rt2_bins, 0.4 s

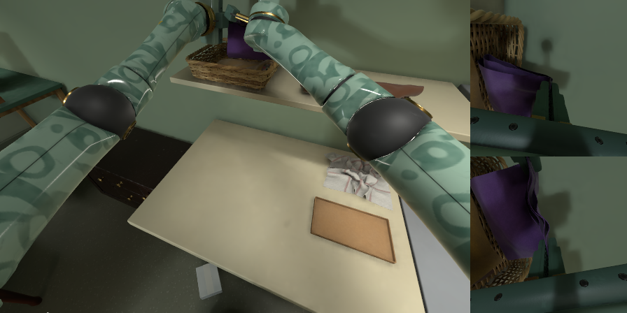R 789 -14 1292, 99 -2 -12, 12 -5 99, 3. L 829 98 1295, 92 -38 -12, 11 -5 99, 3. Base. Head 6 46. Camera 137 8 1405, 69 7 -72, 10 -99 0

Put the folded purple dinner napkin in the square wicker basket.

0 119 131 121 141 162 132 253 118 131 122 142 164 133 255 128 128 128 128 128
